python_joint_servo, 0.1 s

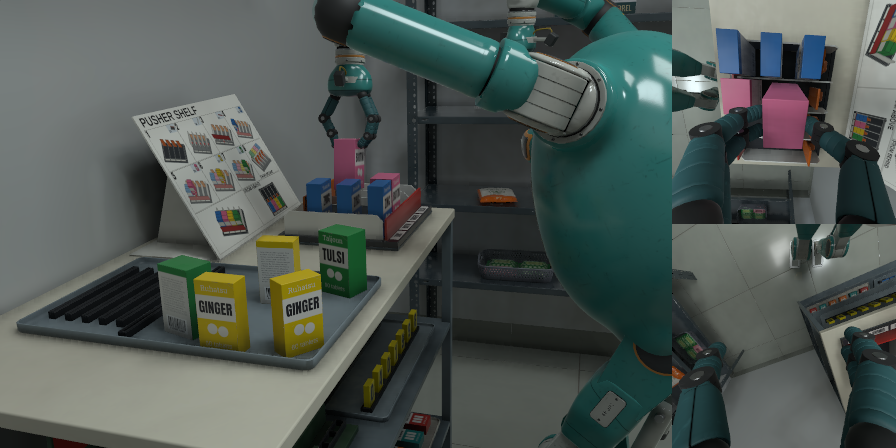R joints 113 83 -52 131 125 -103 -9, 310 -206 247, 0 -1 -100, 0 100 -1, 126, tips 0 -75 146, 12 74 147, -12 74 147. L joints 126 61 -91 94 -68 95 78, 490 173 187, -5 14 -99, 94 34 0, 40, tips 0 29 145, 12 -28 147, -12 -28 146. Torso joints 439. Base. Camera -387 1252 400, 63 -73 -27, -77 -64 -4
right.servo_j([1.970, 1.450, -0.911, 2.287, 2.186, -1.800, -0.160])
right.gripper.move(0.126)
right.move_thumb(0.000, -0.075, 0.146)
right.move_index(0.012, 0.074, 0.147)
right.move_middle(-0.012, 0.074, 0.147)
left.servo_j([2.204, 1.057, -1.584, 1.645, -1.192, 1.662, 1.366])
left.gripper.move(0.040)
left.move_thumb(0.000, 0.029, 0.145)
left.move_index(0.012, -0.028, 0.147)
left.move_middle(-0.012, -0.028, 0.146)
torso.move(0.439)
base.move(0.000, 0.000, 0.000)

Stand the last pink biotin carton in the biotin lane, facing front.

left.servo_j([2.189, 1.059, -1.587, 1.656, -1.202, 1.645, 1.369])
left.gripper.move(0.025)
left.move_thumb(0.000, 0.017, 0.142)
left.move_index(0.012, -0.019, 0.144)
left.move_middle(-0.012, -0.020, 0.144)
